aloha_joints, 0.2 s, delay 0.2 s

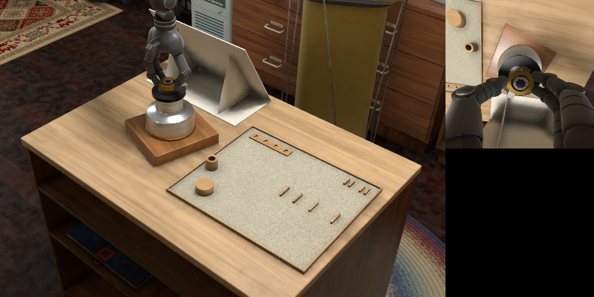R joints 113 66 -128 114 -72 2 -112, 632 -487 212, -1 -1 -100, -38 -93 1, 45, tips 0 -35 176, 15 32 178, -15 34 178. Torso joints 836. Base. Camera 2101 -9 1175, -77 -16 -62, -21 98 0
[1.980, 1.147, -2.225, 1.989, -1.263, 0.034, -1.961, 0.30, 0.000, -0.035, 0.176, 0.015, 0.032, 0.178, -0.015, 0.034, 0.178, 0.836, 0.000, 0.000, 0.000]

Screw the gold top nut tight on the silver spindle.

[1.944, 1.158, -2.177, 1.983, -1.285, 0.026, -1.175, 0.20, 0.000, -0.018, 0.171, 0.015, 0.022, 0.175, -0.015, 0.020, 0.175, 0.836, 0.000, 0.000, 0.001]
